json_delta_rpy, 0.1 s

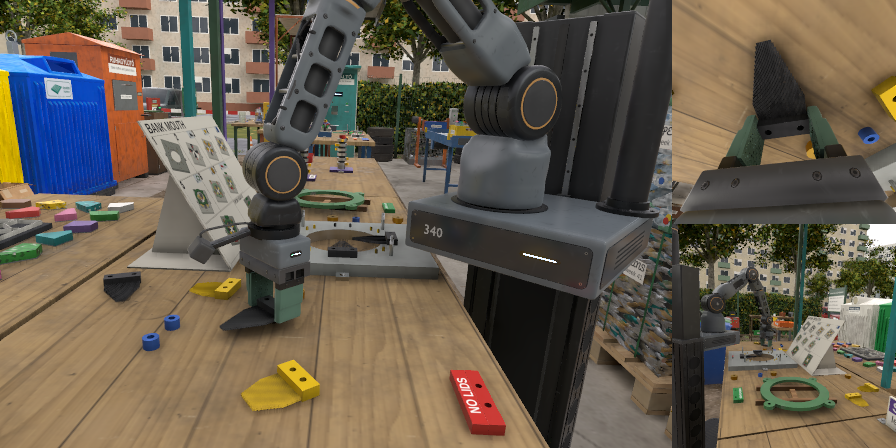R 439 -138 29, 0 -1 -100, -4 -100 1, 55. Base. Camera 790 322 302, -69 -67 -26, -70 71 3

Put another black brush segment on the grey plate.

{"arm": {"position": {"x": -11.0, "y": -2.9, "z": 14.1}, "rotation": {"roll": 0.0, "pitch": -0.1, "yaw": 1.0}, "grip": 0.49}}
